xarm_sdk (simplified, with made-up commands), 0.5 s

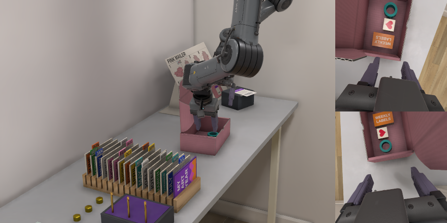R 229 -203 900, 3 44 -90, 100 -6 0, 93. L 208 83 900, -2 -33 -94, -100 6 0, 54. Base. Camera -181 1647 1552, 31 -89 -34, -95 -32 -3
right.set_servo_cartesian([228.9, -203.5, 900.4, 179.9, -26.3, 86.7])
right.set_gripper_position(838)
left.set_servo_cartesian([208.4, 82.5, 899.8, 179.9, -19.4, -93.3])
left.set_gripper_position(488)
base.move(0.0, 0.0, 0.0)

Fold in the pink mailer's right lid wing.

right.set_servo_cartesian([265.9, -214.4, 911.4, 179.8, -29.9, 86.7])
right.set_gripper_position(850)
left.set_servo_cartesian([206.5, 78.7, 869.6, 179.9, 1.2, -93.3])
left.set_gripper_position(383)
base.move(-0.1, 0.0, 0.0)
